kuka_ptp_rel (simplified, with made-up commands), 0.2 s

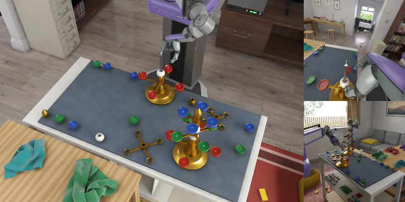R joints -45 92 30 -45 -106 143, 497 217 246, 47 -7 -88, -11 -99 1, 31, tips 15 11 122, 15 80 123, 7 34 78, -8 30 70, -18 30 63. Torso joints 686. Base. Camera 1430 724 1163, -56 -35 -76, -53 85 0

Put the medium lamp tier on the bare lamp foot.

PTP_REL {A1 -1.39, A2 4.97, A3 2.8, A4 -1.82, A5 0.65, A6 -6.52}
GRIP(31.2)
SET_thumb({thumb_x 0.1, thumb_y 3.2, thumb_z 0.0})
SET_middle({middle_x -0.5, middle_y 1.5, middle_z 2.4})
SET_ring({ring_x -0.3, ring_y 0.3, ring_z 1.0})
SET_little({little_x -0.1, little_y 0.4, little_z 2.6})
